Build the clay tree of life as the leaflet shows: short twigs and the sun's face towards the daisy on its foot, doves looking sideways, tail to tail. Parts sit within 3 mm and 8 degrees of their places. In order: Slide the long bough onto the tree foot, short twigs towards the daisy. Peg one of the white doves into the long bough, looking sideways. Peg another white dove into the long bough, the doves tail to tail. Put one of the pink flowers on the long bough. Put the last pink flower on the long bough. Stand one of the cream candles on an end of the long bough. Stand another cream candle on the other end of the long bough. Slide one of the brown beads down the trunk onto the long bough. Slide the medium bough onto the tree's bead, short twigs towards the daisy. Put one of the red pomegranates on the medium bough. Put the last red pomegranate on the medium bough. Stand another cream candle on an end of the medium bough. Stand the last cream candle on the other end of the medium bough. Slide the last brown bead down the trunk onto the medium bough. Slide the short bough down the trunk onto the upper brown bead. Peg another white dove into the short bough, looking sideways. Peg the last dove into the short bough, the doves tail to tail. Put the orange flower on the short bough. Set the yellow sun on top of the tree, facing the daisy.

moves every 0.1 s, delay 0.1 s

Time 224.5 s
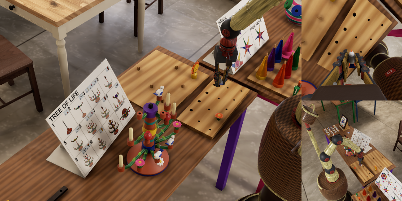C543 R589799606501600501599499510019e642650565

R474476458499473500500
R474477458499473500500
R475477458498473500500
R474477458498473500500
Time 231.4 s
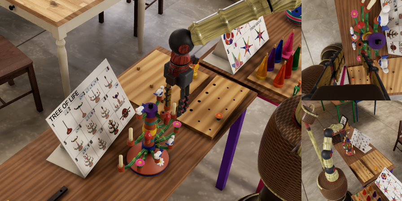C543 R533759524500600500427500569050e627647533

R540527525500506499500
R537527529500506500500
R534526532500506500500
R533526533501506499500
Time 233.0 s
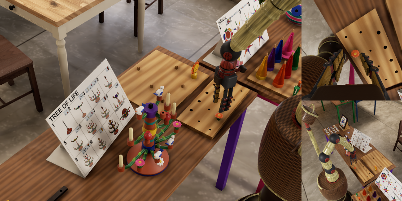C543 R589809580500600498456502590050e639651556

R507526508
R502518502
R501508499
hold
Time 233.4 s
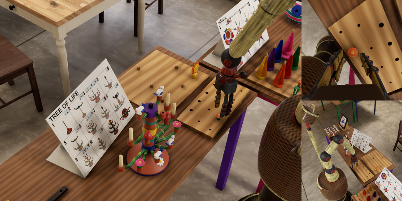C543 R591820584501600499458502591050e632657562

Re501503499
hold
R501499500
R500500501
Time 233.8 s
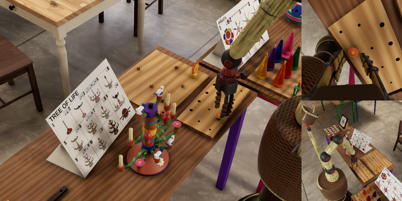C543 R591820583501600499458501591050e632658562

R501506501501500501500
R500511502
R500517502501500501500
R500520502
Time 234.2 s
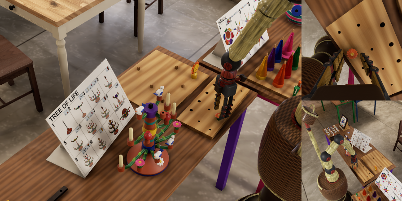C543 R591824584500600500458500591050e630660563

R501517501
R502511500
hold
R502500499
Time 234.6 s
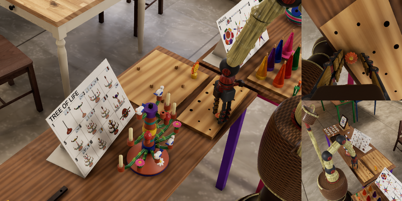C543 R591831584500600500458500591050e625665565

hold
R501499500500500500476
hold
hold
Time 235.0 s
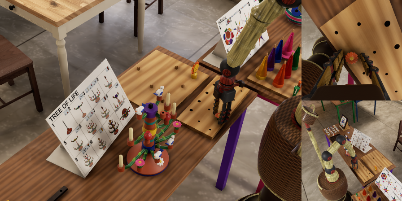C543 R591831584500600500458500591050e625665565

hold
hold
hold
hold
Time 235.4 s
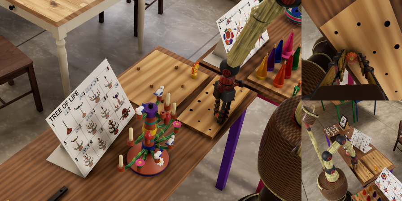C543 R591831584500600500458500591034e625665565

hold
hold
hold
hold
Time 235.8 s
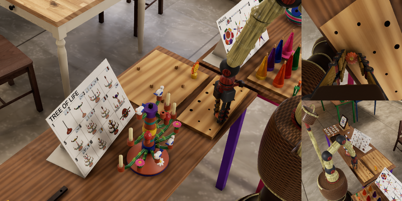C543 R591831584500600500458500591033e625665565

hold
R501492500
R501484500
R502476500
R501469499
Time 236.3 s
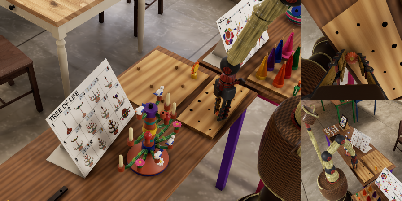C543 R591827584500600500458500591033e627663564

R495463494500503500500
R487459488500506500500
R479461480499509500500
R472464475499512500500
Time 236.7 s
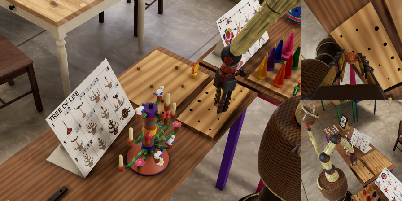C543 R587811581499600501464499593033e636654558

R469466473499514500500
R469466472499514500500
R470466472499513500500
R469466472499513501500
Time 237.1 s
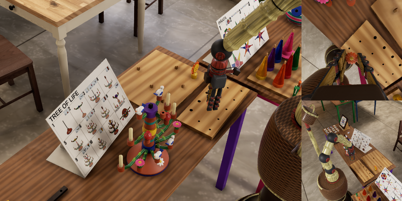C543 R574797569500600502483498599033e639649550

R469466472499514501500
R470466472499514500500
R470466472499514500500
R469466472499514500500
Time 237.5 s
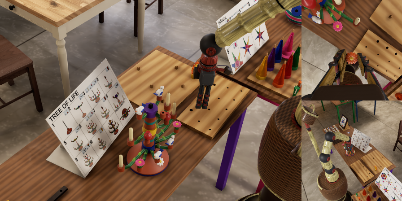C543 R560782557500600502504498600033e640646544

R469466472500513500500
R470466472500513500500
R470467472499514501500
R470466472499514501500
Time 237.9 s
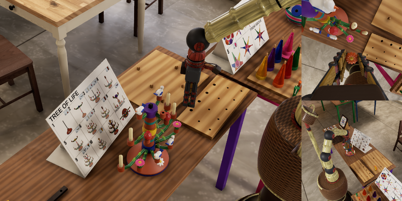C543 R546768544500600503524497597033e637645540

R471466473500513500500
R471466473500513500500
R470467473500514500500
R471467473499513500500
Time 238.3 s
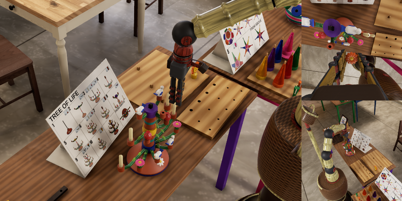C543 R533754532501600503544497590033e631646537

R475472476499511501500
R481480482500509501500
R489497489500506500500
R495513494500503500500
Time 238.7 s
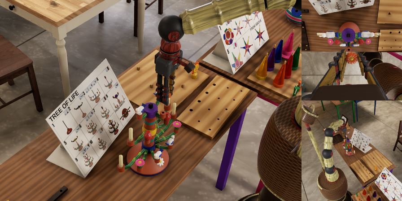C543 R522744523501600503558497582033e624648533

R499519498
R501515500
R502507500
hold
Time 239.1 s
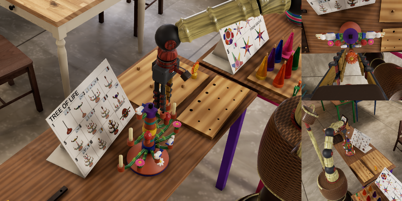C543 R521752522501600503559497581033e620651532

hold
hold
hold
R502500500499501500500
R502501500
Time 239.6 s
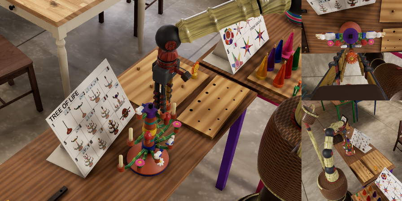C543 R521752522501600503559497581033e620651532

R502502501
R502502500499500500500
R502503500
R502504500
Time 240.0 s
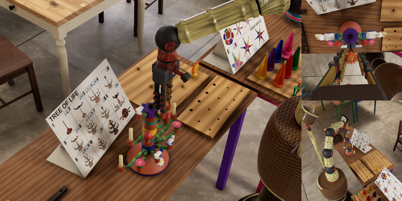C543 R521753522501600501560498580033e620651532

R502504500
R502503499
R502503500
R502503500
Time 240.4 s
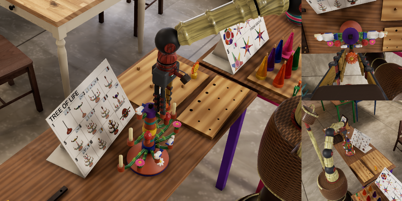C543 R521756522501600501560498580033e619652532

R502504500
R502503500
R502502500
R502501500
